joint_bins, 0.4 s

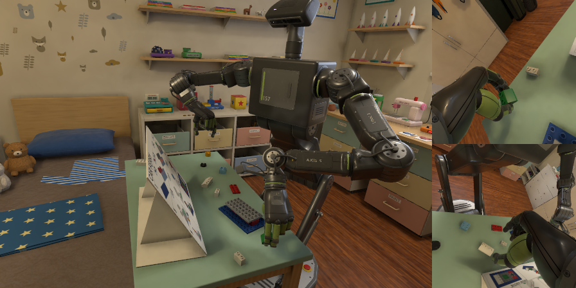R joints 61 67 -64 123 115 -82 -70, 292 -203 215, 0 0 -100, -53 85 0, 34, tips 15 13 125, 15 81 126, 6 44 75, -10 40 66, -21 39 60. L joints 48 47 -77 112 22 -96 108, 442 247 54, -1 1 -100, -72 -70 0, 26, tips 15 -26 124, 23 -67 125, 7 -67 125, -10 -40 59, -21 -40 53. Torso joints 410. Base. Camera 977 558 553, -66 -67 -35, -72 69 4

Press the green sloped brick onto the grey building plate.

128 128 128 128 128 128 128 91 128 128 128 128 128 128 128 128 128 128 128 128 128 128 128 131 128 125 131 130 128 127 29 128 128 128 128 128 128 128 128 128 127 127 127 128 127 127 128 128 128 128
